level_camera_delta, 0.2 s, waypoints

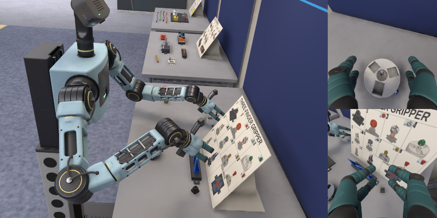R 180 636 821, 62 64 46, 60 0 -80, 27, tips 19 -22 131, 19 22 131, -19 21 131, -19 -22 131. L 335 778 1327, 72 64 28, 36 0 -93, 110, tips 19 63 131, 19 -63 131, -19 -63 131, -19 63 131. Base. Camera 837, 3 50 87, 100 -6 0

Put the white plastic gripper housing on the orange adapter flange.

R500500500500500500501t500500500i500500500m500500500r500500500 L499516500499500501499i500500501m500500501r500500501 B500500500
